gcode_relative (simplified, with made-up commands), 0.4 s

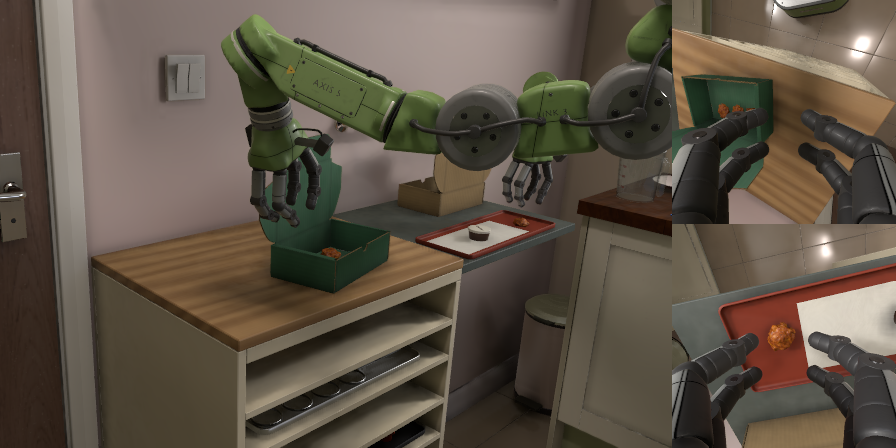R 384 -605 924, 5 -1 -100, 47 88 1, 45, tips 19 -31 147, 18 31 147, -18 31 147, -18 -30 147. L 583 164 1040, -2 -38 -93, 6 92 -38, 29, tips 18 23 147, 18 -23 146, -18 -22 146, -18 23 146. Base. Camera 73 1050 1327, 42 -86 -29, -89 -45 5

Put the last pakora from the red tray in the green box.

T1 G91 G1 X0.5 Y-5.2 Z-39.4 A0.0 B0.0 C0.0 S45.5
T2 G91 G1 X0.1 Y-0.7 Z0.1 A0.0 B0.0 C0.0 S29.6
